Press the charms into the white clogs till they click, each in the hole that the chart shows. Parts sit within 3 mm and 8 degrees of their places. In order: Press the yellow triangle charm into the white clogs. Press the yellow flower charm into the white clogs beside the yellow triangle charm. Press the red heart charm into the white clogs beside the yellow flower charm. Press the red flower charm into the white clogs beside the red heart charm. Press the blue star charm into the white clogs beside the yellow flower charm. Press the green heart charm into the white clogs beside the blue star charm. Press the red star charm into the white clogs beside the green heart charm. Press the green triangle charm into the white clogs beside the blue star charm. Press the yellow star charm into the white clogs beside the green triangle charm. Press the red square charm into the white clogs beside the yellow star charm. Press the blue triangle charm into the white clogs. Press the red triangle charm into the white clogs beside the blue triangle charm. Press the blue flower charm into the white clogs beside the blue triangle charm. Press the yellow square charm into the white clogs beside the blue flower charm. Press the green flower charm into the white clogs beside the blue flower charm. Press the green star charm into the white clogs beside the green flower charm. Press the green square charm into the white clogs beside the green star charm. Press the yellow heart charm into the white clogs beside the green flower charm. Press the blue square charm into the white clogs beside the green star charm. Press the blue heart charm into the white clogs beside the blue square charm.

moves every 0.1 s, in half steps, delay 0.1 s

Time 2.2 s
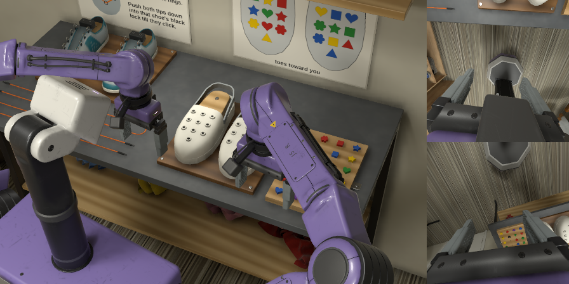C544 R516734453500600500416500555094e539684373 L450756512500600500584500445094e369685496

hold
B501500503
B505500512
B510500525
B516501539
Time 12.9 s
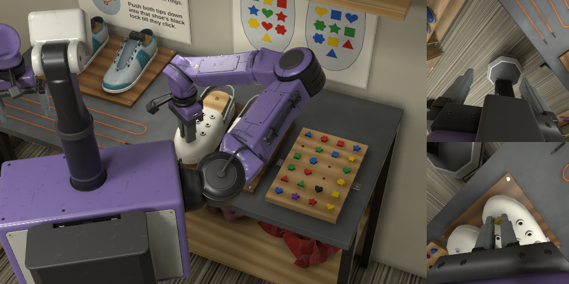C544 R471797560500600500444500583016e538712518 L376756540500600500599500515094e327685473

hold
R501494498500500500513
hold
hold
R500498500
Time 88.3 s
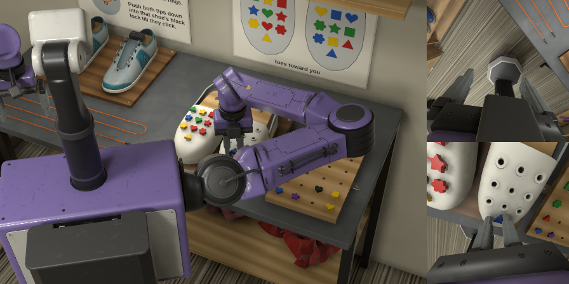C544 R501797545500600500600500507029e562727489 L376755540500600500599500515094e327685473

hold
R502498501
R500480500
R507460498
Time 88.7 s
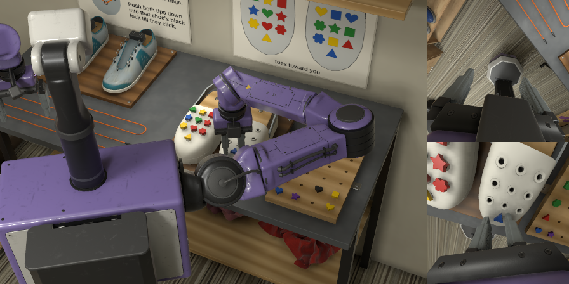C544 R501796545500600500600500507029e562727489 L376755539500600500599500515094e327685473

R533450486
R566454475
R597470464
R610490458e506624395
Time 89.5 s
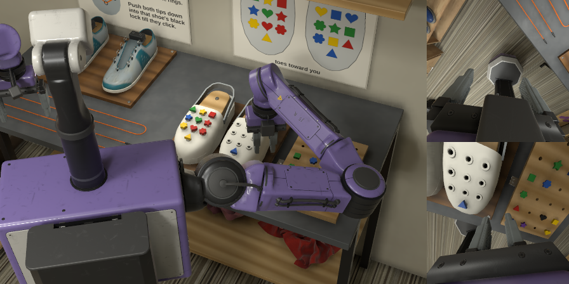C544 R523790538498600501600502508029e565752466 L376755539500600500599500515094e327685473

R551604481
R530604489
R512584495
R504560498
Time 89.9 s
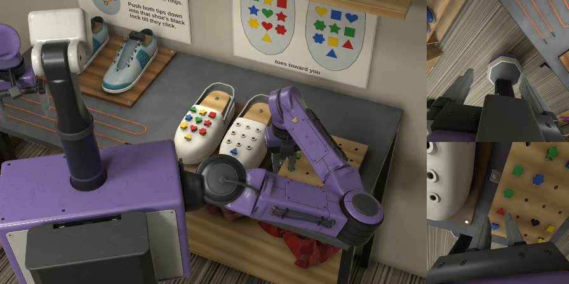C544 R533805534499600500600501508029e562758456 L376755539500600500599500515094e327685473

R500532500
hold
hold
hold
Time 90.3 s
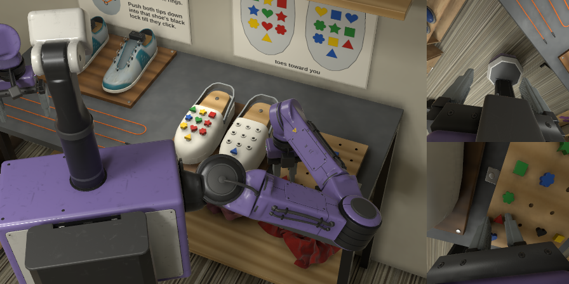C544 R534813534500600500600500508029e562760455 L376755539500600500599500515094e327685473

hold
R500500500500500500471
hold
hold
hold
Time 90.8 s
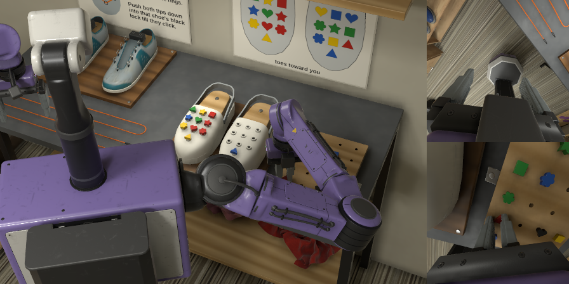C544 R534813534500600500600500508016e561760455 L376755539500600500599500515094e327685473

R500488500
R498468499
R496438502
R490408505
R477388514
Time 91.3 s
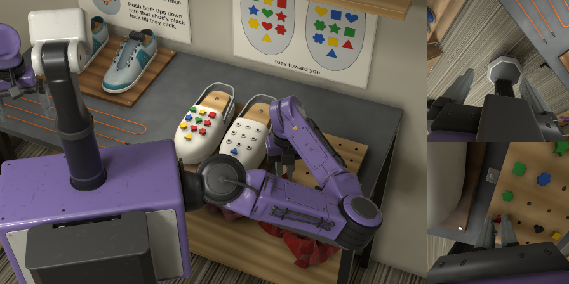C544 R534809534500600500600500508016e562759455 L376755539500600500599500515094e327685473

R462382526
R439400540
R418432556
R407468562
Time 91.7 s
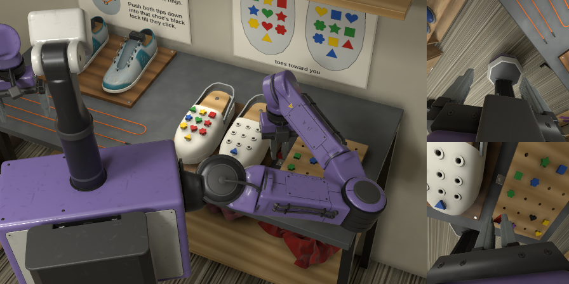C544 R529791537500600500600500508016e565752463 L376755539500600500599500515094e327685473

R405496564
R424518551
R451534532
R477536514
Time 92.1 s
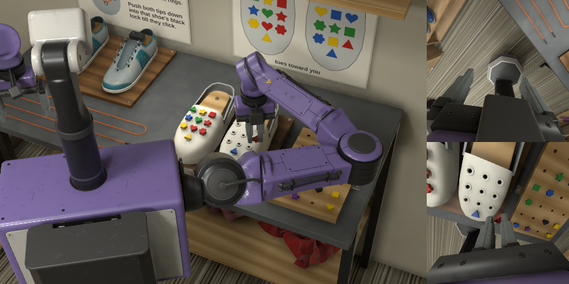C544 R514787547501600499600499508016e565736481 L376756540500600500599500515094e327685473

hold
hold
R500504500
hold
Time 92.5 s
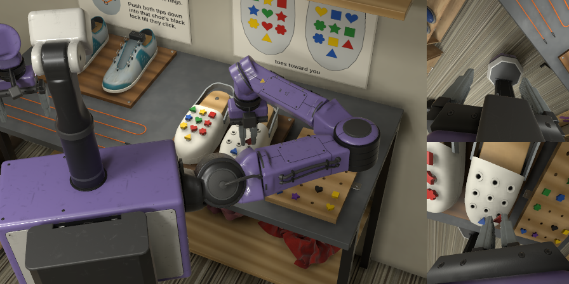C544 R511792549500600500600500508016e564732484 L376755539500600500599500515094e327685473

hold
R500512500
R500524500
R500532500
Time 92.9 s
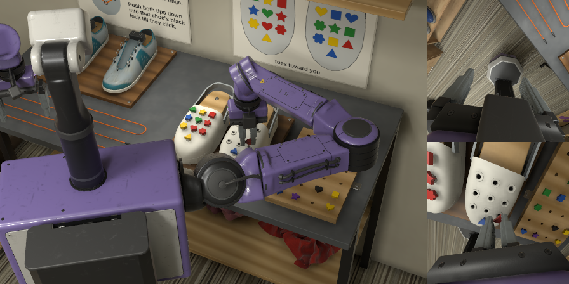C544 R511792549500600500600500508016e564732484 L376755539500600500599500515094e327685473

R500532500
R500526500
hold
R498508499
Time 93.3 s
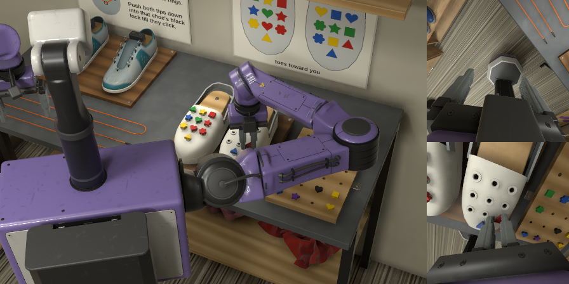C544 R511796549500600501600500508016e564732484 L376755539500600500599500515094e327685473

R498496499
R498494499
hold
R498494499
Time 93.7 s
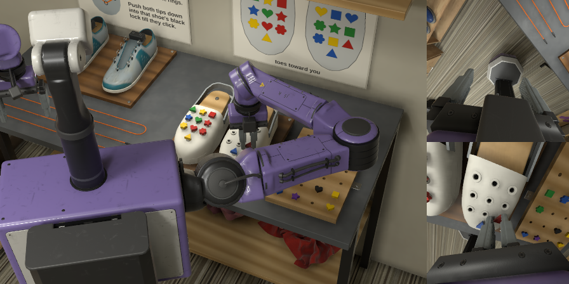C544 R511796549500600500600500508016e564732484 L376756540500600500599500515094e327685473

hold
hold
R498494499500500500513
hold
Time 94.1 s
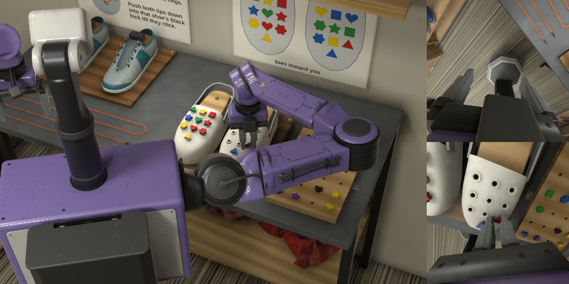C544 R511796549500600500600500508016e564733484 L376755540500600500599500515094e327685473

hold
hold
R502498501
R503480500
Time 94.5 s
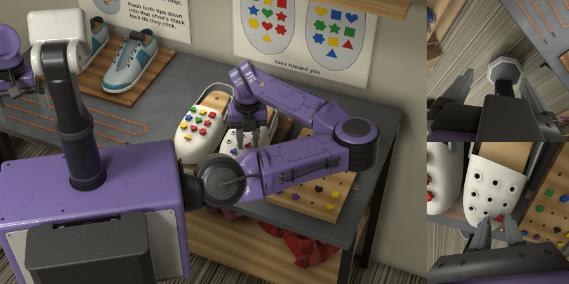C544 R511795549500600500600500508029e564732484 L376755539500600500599500515094e327685473

R511460499500498500500
R545456499500482500500
R584466501500458500500
R618488501500428500500
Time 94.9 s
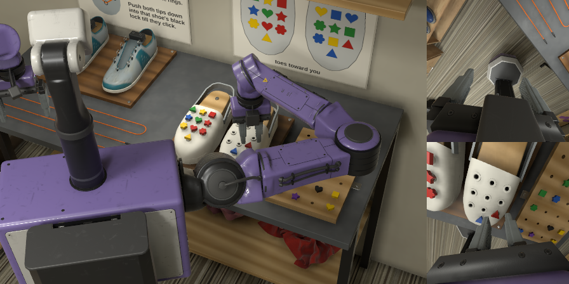C544 R514789549500600500599500512029e564734482 L376756539500600500599500515094e327685473

R632504503500402500500
R633528501498386499500
R629546500500380497500
R622564499500396497500
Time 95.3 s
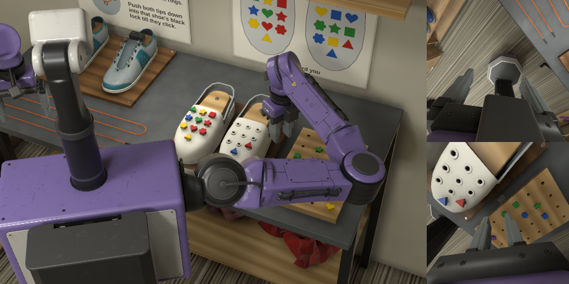C544 R535790550499600500579501561029e565745473 L376755539500600500599500515094e327685473

R613576500500418497500
R589588500500448497500
R562594501
R534582500
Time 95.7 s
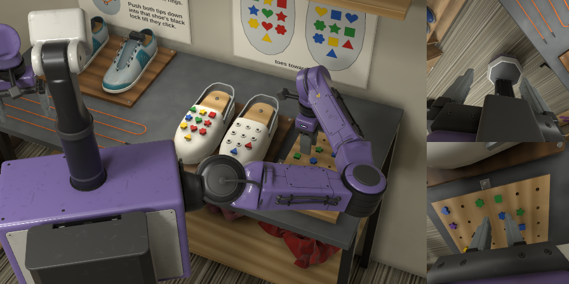C544 R552802550499600500545500589029e565749467 L376755539500600500599500515094e327685473

R516562500
R504536498
hold
R500506500
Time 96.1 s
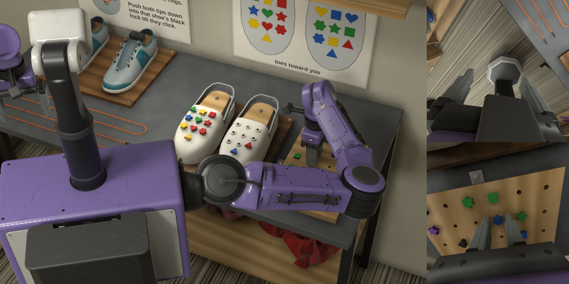C544 R555812550500600500543500590029e565750467 L376755539500600500599500515094e327685473

hold
hold
hold
R500500500500500500471
hold
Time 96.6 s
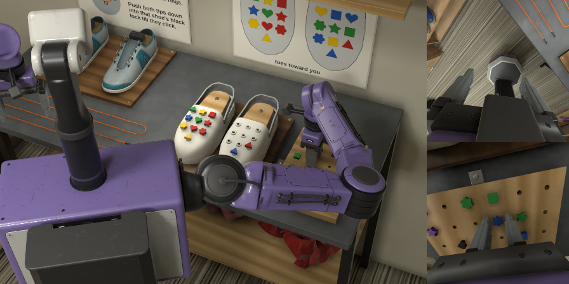C544 R555813550500600500543500590029e565750467 L376755539500600500599500515094e327685473

hold
hold
R500488500
R500466500
R489436501
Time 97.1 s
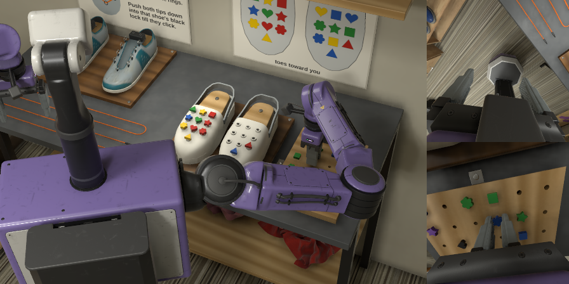C544 R555812550500600500543500590018e565750467 L376755539500600500599500515094e327685473

R472410502
R445400506
R420402507
R397416512
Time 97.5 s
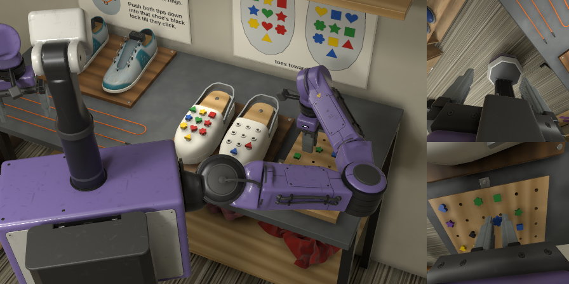C544 R550798551500600501543499590018e565748467 L376755539500600500599500515094e327685473

R385430514
R376448515
R369468514
R365484513
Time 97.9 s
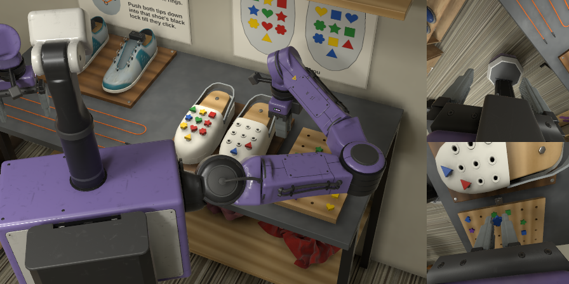C544 R531787553501600500543499590018e566741475 L376755539500600500599500515094e327685473

R364494514
R366504514
R373512515
R397524512
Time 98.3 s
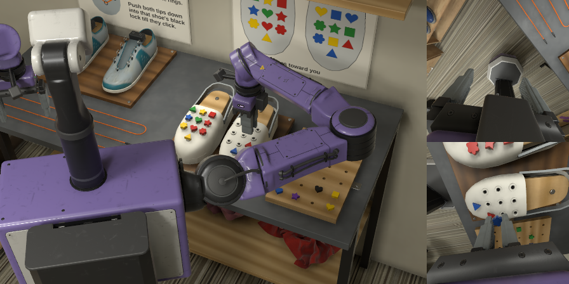C544 R510786555502600500543500590018e563728488 L376755539500600500599500515094e327685473

R434536506
R468536504
R489526501
hold
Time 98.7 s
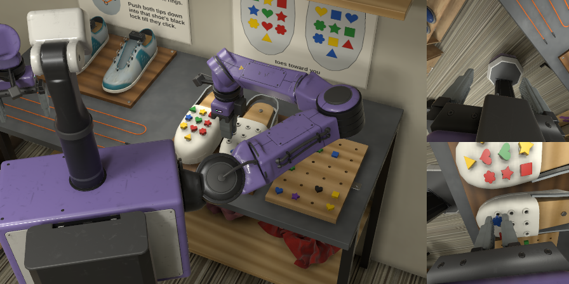C544 R499791555501600500543500590018e557722497 L376756540500600500599500515094e327685473

hold
R500500500
hold
R501502498
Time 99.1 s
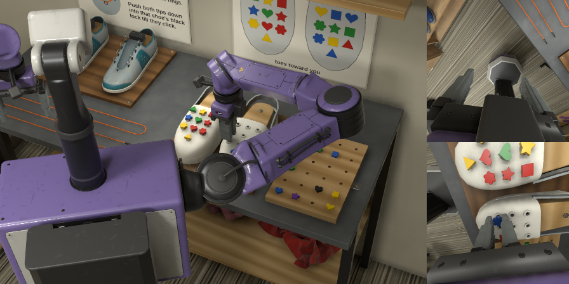C544 R498792556500600500543500590018e557722498 L376755539500600500599500515094e327685473

R501512498
R501522498
R500530500
R500532500
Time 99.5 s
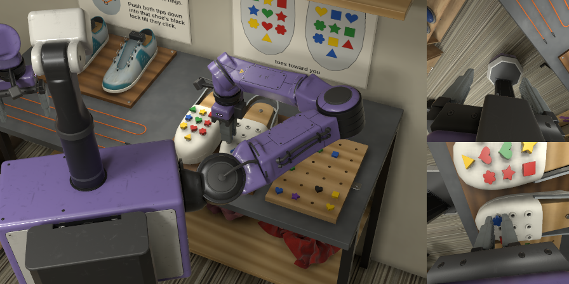C544 R499794555500600500543500590018e557722498 L376755539500600500599500515094e327685473

R500528500
R500518500
R501506498
R501496498
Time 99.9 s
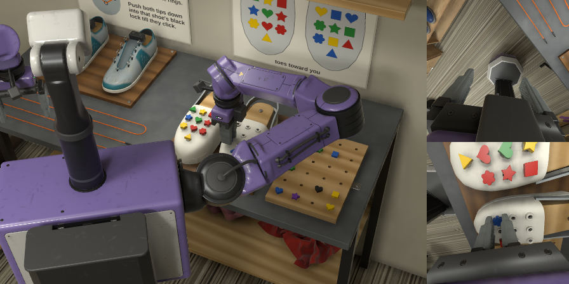C544 R498796556500600501543499590018e557722498 L376755539500600500599500515094e327685473

R501494498
hold
hold
hold
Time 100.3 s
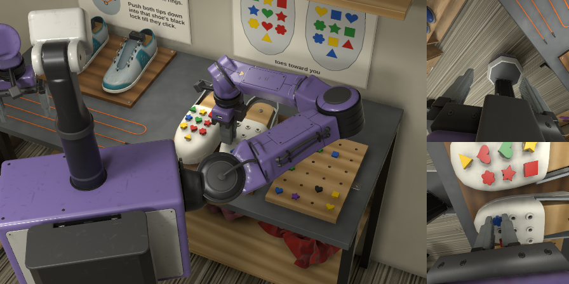C544 R499796556500600500543500590018e557723498 L376756540500600500599500515094e327685473

hold
R500492500500500500511
hold
hold
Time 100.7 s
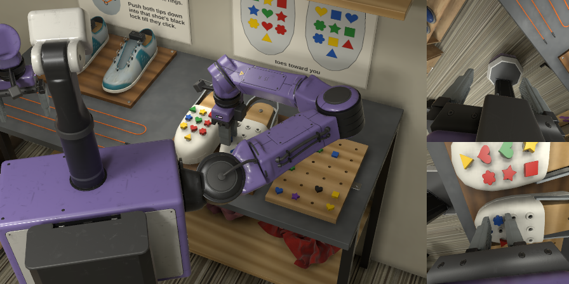C544 R498795556500600500543500590029e557723498 L376755539500600500599500515094e327685473

R500500500
R500498500
R504478495
R516458490
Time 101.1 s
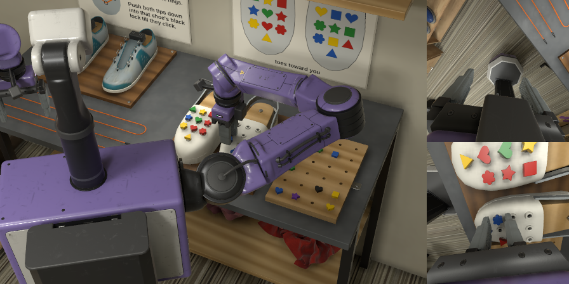C544 R499795556500600500543500590029e557722498 L376756540500600500599500515094e327685473

R550454472
R586468452
R613486436
R622498428
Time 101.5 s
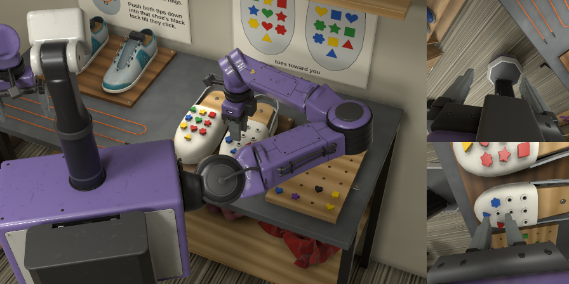C544 R507788551500600501543499590029e561726490 L376756540500600500599500515094e327685473

R624508427
R624514427
R625524428
R626532427
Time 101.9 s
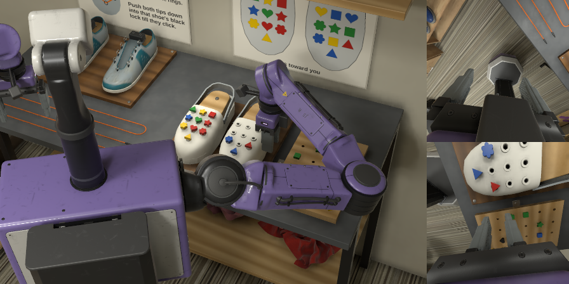C544 R527789540499600501543499590029e565749468 L376755539500600500599500515094e327685473

R626538427
R625542428497500497500
R624548430
R618556433
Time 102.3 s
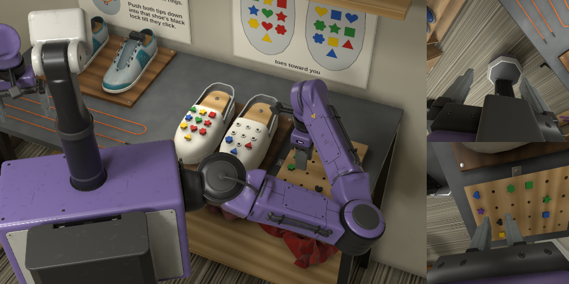C544 R548795529499600501543500590029e562757449 L376755539500600500599500515094e327685473

R602570443
R579580454
R549578474
R523564486
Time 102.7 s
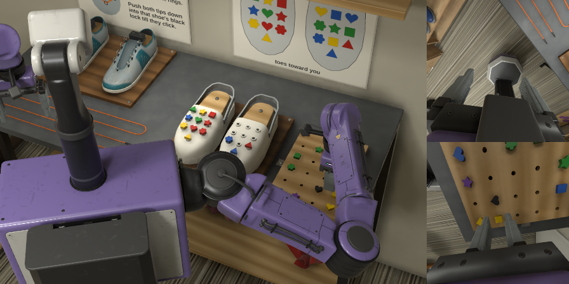C544 R564806520499600500543500590029e557759438 L376755539500600500599500515094e327685473

R508538497
R501518498
hold
hold
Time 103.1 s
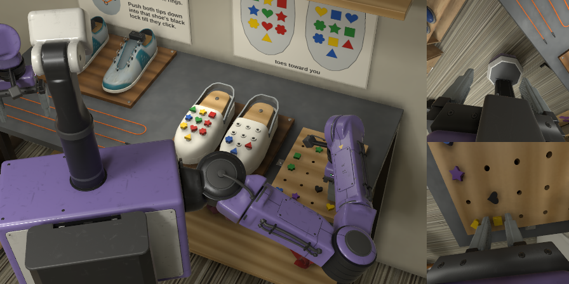C544 R566813519500600500543500590029e556761436 L376755539500600500599500515094e327685473

hold
R500500500500500500471
hold
hold
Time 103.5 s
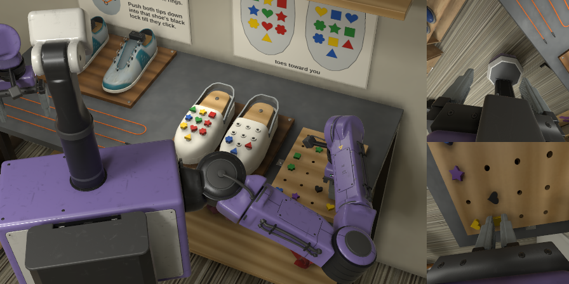C544 R566813519500600500543500590016e556761436 L376755539500600500599500515094e327685473

hold
R500496500
R500478500
R496456502
R478430513
R454416526e522478530
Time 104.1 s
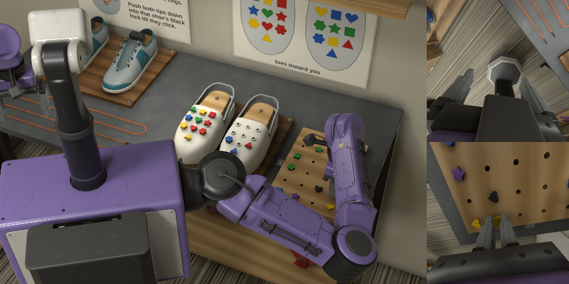C544 R566810519500600500543500590016e556760436 L376755539500600500599500515094e327685473

R427418542
R407430552
R394444559
R390452561
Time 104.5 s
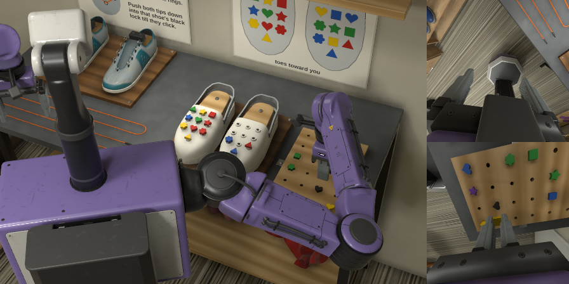C544 R556797525500600500543500590016e560757442 L376755539500600500599500515094e327685473

R388458562
R387460564
R386466565
R384472567
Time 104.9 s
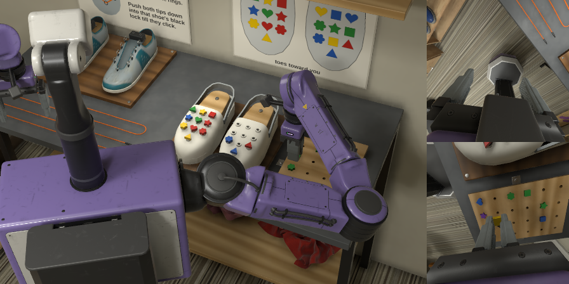C544 R538790535500600499543500590016e564752457 L376755539500600500599500515094e327685473

R384482567
R386492565
R391504562
R402516556
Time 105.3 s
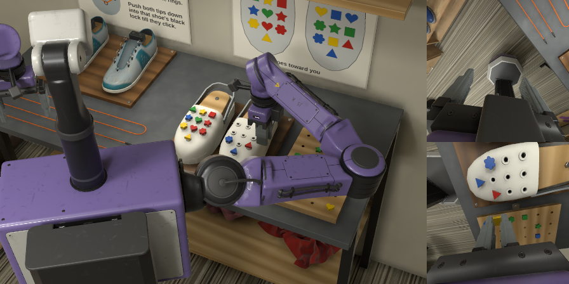C544 R519786545501600499543501590016e565740477 L376755539500600500599500515094e327685473

R429530539
R459538523
R485532508
hold
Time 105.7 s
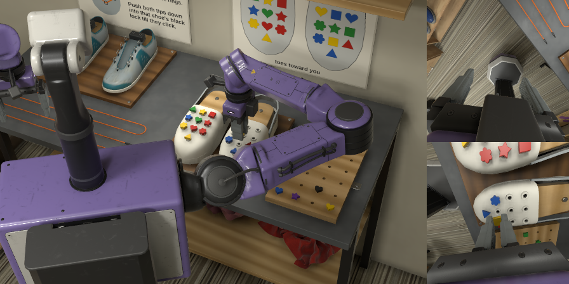C544 R505790552501600499543500590016e561726491 L376756540500600500599500515094e327685473

hold
hold
hold
R499512502
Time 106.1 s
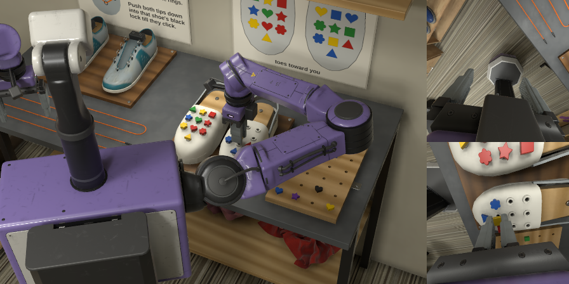C544 R505792552500600500543500590016e561726491 L376755539500600500599500515094e327685473

R500524500
R500532500
R500532500
R500526500
